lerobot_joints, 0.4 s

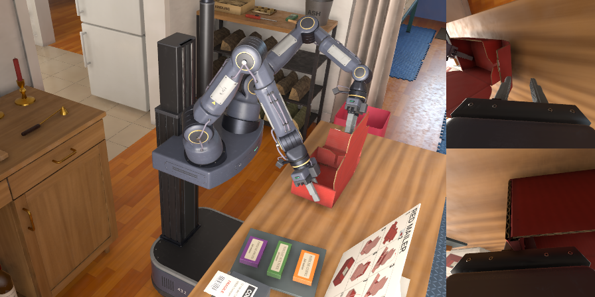R joints -33 38 -27 120 62 -11 -52, 507 -147 27, 57 -2 -82, 5 100 1, 13. L joints 50 40 55 93 -22 59 2, 498 219 98, 9 -54 -84, 11 84 -53, 40. Torso joints 492. Base. Camera 783 -1352 990, -39 74 -55, 87 49 3
{"right_j1.pos": -33.1, "right_j2.pos": 37.8, "right_j3.pos": -27.4, "right_j4.pos": 120.1, "right_j5.pos": 62.0, "right_j6.pos": -11.1, "right_j7.pos": -52.2, "right_grip.pos": 12, "left_j1.pos": 49.6, "left_j2.pos": 39.7, "left_j3.pos": 54.7, "left_j4.pos": 92.7, "left_j5.pos": -21.7, "left_j6.pos": 58.7, "left_j7.pos": 1.8, "left_grip.pos": 36, "t1.pos": 492.4, "forward.pos": 0.0, "left.pos": 0.0, "turn_left.pos": 0.0}

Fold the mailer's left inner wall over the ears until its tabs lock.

{"right_j1.pos": -27.9, "right_j2.pos": 38.0, "right_j3.pos": -21.4, "right_j4.pos": 120.7, "right_j5.pos": 56.2, "right_j6.pos": -15.9, "right_j7.pos": -48.1, "right_grip.pos": 12, "left_j1.pos": 48.2, "left_j2.pos": 44.1, "left_j3.pos": 55.9, "left_j4.pos": 98.1, "left_j5.pos": -19.3, "left_j6.pos": 49.1, "left_j7.pos": 1.5, "left_grip.pos": 66, "t1.pos": 491.5, "forward.pos": 0.0, "left.pos": 0.0, "turn_left.pos": 0.0}
